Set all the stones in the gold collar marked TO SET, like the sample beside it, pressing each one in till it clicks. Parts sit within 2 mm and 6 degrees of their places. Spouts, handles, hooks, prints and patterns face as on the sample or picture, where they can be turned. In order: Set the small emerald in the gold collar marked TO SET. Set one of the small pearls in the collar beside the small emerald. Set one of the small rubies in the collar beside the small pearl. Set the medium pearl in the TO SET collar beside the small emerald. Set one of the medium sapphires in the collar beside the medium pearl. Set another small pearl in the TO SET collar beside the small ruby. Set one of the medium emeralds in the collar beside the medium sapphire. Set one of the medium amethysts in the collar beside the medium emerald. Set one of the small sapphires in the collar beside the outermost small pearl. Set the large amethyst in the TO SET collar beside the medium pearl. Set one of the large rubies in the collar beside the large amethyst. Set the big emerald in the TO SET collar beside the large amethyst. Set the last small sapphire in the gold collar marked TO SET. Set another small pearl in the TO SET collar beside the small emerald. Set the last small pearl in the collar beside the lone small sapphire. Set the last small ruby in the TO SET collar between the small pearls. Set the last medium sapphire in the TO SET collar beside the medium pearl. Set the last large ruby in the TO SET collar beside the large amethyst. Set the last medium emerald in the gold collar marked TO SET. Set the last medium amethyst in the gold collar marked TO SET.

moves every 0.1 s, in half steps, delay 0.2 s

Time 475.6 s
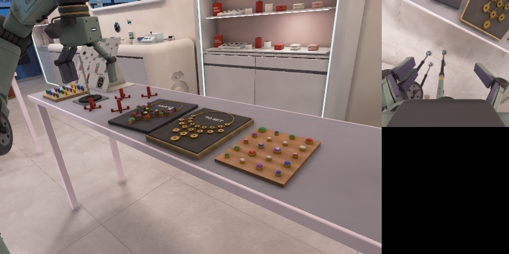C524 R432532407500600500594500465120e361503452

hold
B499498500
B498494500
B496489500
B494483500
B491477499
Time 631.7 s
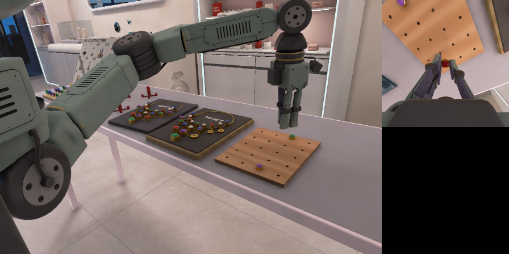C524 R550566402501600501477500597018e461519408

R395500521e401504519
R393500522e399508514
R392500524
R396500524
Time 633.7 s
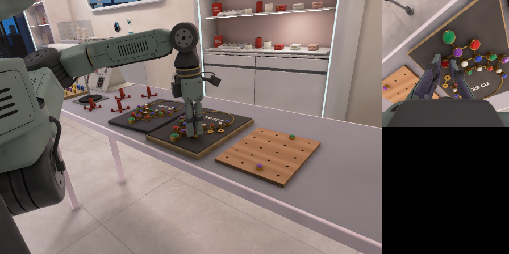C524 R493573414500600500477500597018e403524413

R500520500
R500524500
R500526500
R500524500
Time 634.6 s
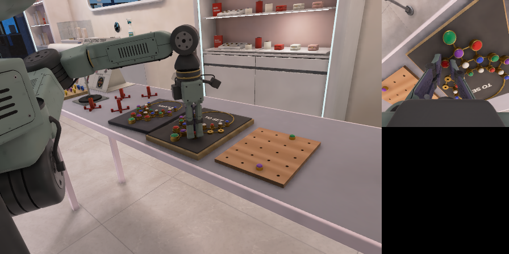C524 R493574414500600500477500597018e403525414

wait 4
R500496500500500500510
R500496500500500500506
hold
hold
R500496500
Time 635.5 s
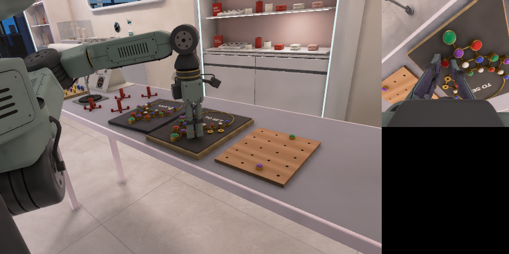C524 R493573414500600500477500597023e403525413

R500484500
R514474498
R536472496500496500500
R562478493500492500500
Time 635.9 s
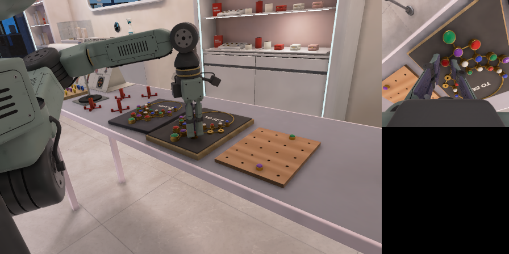C524 R493572414500600500477500597024e403524413

R587486488500490500500
R601494486500488500500
R603500487502488501500
R605500488502488501500e606500500
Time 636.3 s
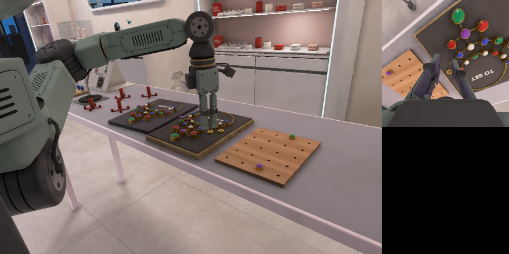C524 R506567413500600500472500596024e416520415

R607500487501488498500
R606502486501488498500
R605500488501488498500
R603500487501488498500
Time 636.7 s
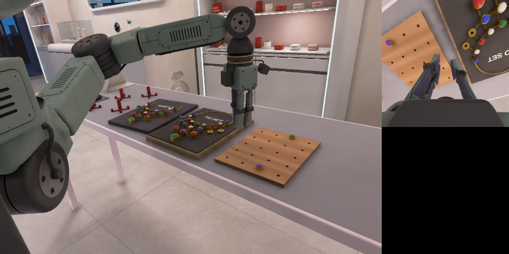C524 R528567410499600499464500593024e439519414

R600504488501488498500
R589514489501488498500
R566526493501490498500
R539530498
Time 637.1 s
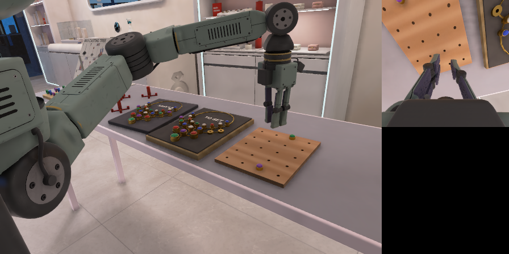C524 R550567407499600499455500590024e461520408

R518528500
R504518500
hold
hold
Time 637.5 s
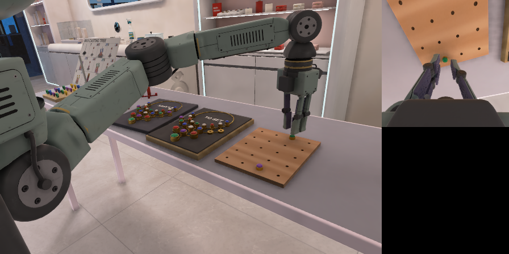C524 R560572405499600499452500588024e471523405

R500500500
hold
R500508500
R500520500
R500524500
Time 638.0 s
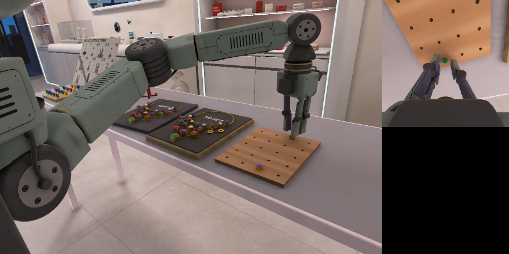C524 R560573405500600500452500587024e470523405

R500520500
R500512500
hold
hold
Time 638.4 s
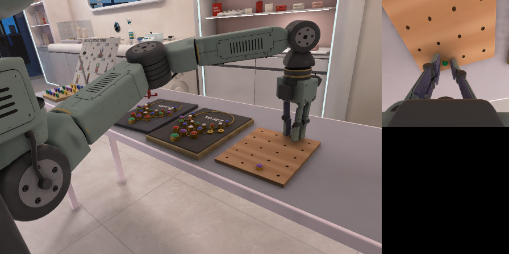C524 R560577405500600500452500588024e470525406

R500500500500500500476
hold
hold
hold
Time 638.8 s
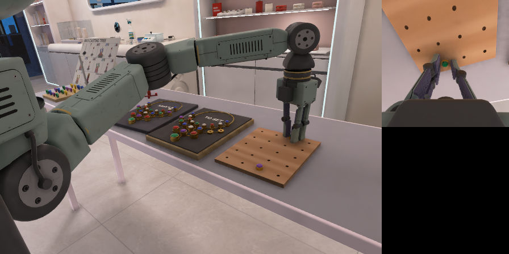C524 R560578405500600500452500587022e470525406

hold
hold
hold
hold
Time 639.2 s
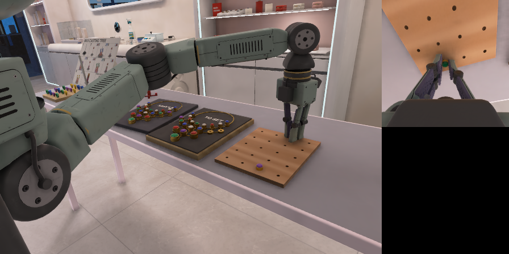C524 R560578405500600500452500587014e470525406

hold
R500490500
R499478502
R490462502
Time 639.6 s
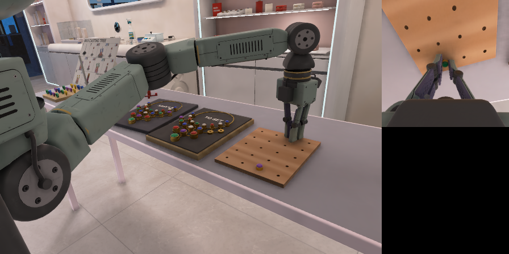C524 R560578405500600500452500588014e470525406

R475452505
R446454513
R420464520
R400480525
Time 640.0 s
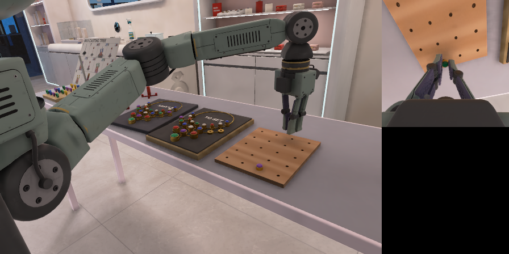C524 R558571406500600500452500588014e468522406

R390492527
R388498526
R391500525
R393502524
